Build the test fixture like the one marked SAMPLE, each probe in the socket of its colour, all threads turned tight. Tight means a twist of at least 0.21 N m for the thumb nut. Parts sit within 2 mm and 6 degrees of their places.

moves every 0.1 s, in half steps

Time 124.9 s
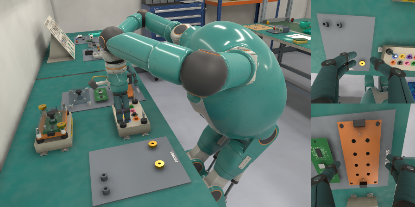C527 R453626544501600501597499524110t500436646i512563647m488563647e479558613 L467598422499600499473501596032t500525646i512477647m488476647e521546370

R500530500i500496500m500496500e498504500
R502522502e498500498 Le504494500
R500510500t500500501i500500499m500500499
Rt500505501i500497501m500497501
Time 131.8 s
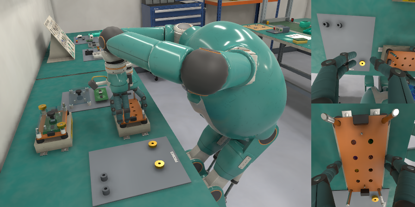C527 R468622474500600500596500527104t500439646i512560647m488560647e448567546 L467598422499600499473501596032t500525646i512477647m488476647e522545370

R496456506t500504500i500498500m500498500
R493444512500502500500t500513500i500489500m500489500
R485444521500504500500t500512500i500488500m500488500e503462522
R481458527502510500500i500488500m500488500
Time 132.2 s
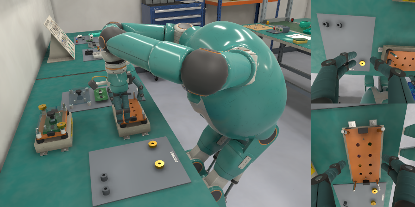C527 R465610478500600500597500525083t500450646i512550647m488550647e448561550 L468598422499600499473501596032t500525646i512477647m488476647e522546370

R481474529502518500500t500504500i500488500m500488500
R479484531500522498500t500503500i500488500m500488500
R476488535500524498500t500505500i500488500m500488500
R474494541502524500500t500507500i500488500m500488500
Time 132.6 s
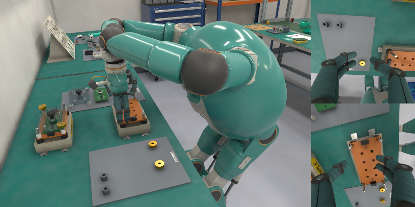C527 R460607485501600501600499508065t500454646i512536647m488536647e449558557 L467598422499600499473501596032t500525646i512477647m488476647e522546370

R472498543502524500500t500509500i500488500m500488500
R470500545502524498500t500509500i500488500m500488500
R468500546502524498500t500512500i500488500m500488500
R470500543500522500500t500512500i500490500m500490500
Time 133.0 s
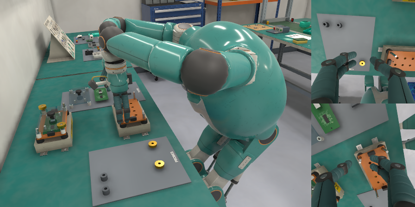C527 R454606495502600501599498490038t500467646i512522647m488522647e450558567 L467598422499600499473501596032t500525646i512477647m488476647e522546370

R470500545500522500500t500513500i500495500m500494500
R470500545502522500500t500513500i500496500m500496500
R470500543502524498500t500504499i500496499m500496499e514492541
R470502545502524498500t500503500i500498500m500499500
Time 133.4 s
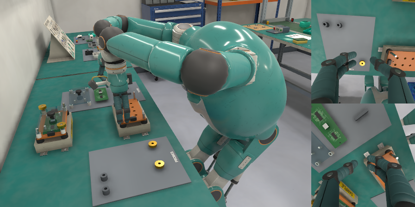C527 R448607505503600501596497473021t500478646i512517646m488516646e453558577 L467598422499600499473501596032t500525646i512477647m488476647e522546370

R470500545502524500500t500504499i500498500m500498500
R470500545500524500500t500509498i500496499m500495499
R470500545500524500500t500503500i500501500m500501500
R470500545502522500500m500502500
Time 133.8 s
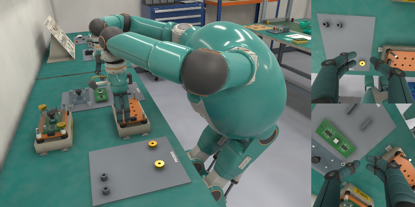C527 R441607515504600501590497456014t500484645i512515646m488515646e457557585 L467598422499600499473501596032t500525646i512477647m488476647e522546370

R470500545502522500500
R470500543502524498500
R470500543500524498500t500499500
R472504541500522500500
